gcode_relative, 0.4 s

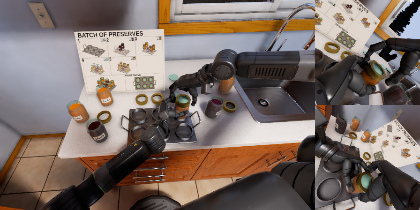R 416 -271 111, -1 -1 -100, 76 65 -1, 76, tips 15 1 124, 24 92 125, 6 92 126, -10 40 66, -22 39 59. L 416 -267 69, 15 -95 -27, -99 -15 0, 59, tips 15 -9 124, 24 -83 125, 7 -83 125, -10 -43 56, -22 -42 51. Base. Head -20 50. Camera 63 -30 566, 61 -22 -76, -34 -94 0

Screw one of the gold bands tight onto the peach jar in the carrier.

T1 G91 G1 X0.7 Y-0.1 Z-0.1 A0.0 B0.1 C31.1 S75.7
T2 G91 G1 X0.3 Y0.2 Z-0.1 A0.0 B0.0 C0.0 S44.1
